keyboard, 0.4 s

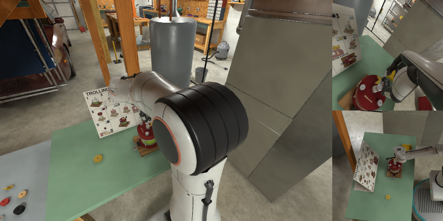R -69 526 577, 4 100 4, 76 -6 64, 6, tips 24 47 154, 25 86 157, 9 63 93, -14 59 82, -32 59 74. Base. Camera 722, 0 63 77, 100 0 0

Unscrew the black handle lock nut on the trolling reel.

> a2 r2 s1 e43 middle 0 0 5 ring 0 0 4 little 1 -2 5
